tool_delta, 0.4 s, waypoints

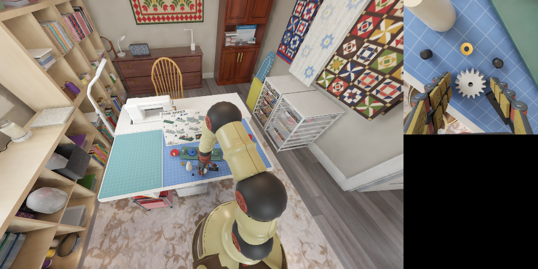R 20 960 447, 0 100 0, 57 0 82, 68. Camera 988, 0 77 64, 100 0 0

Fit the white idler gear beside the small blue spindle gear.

R500500500500500500474
